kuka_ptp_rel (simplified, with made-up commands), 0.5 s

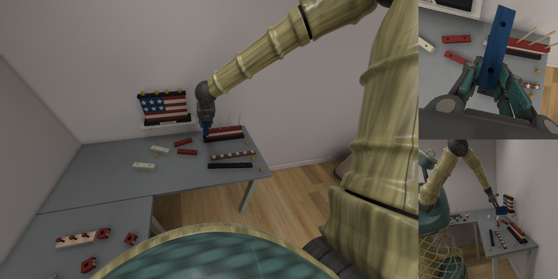R joints 141 23 34 119 -86 -43 88, 725 -120 278, 42 -5 -91, -14 -99 0, 30. Torso joints 674. Base. Head -12 44. Camera 131 -17 727, 71 -15 -69, -20 -98 0

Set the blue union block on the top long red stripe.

PTP_REL {A1 0.94, A2 -3.55, A3 -0.75, A4 -6.33, A5 8.58, A6 -7.69, A7 10.60}
GRIP(0.3)
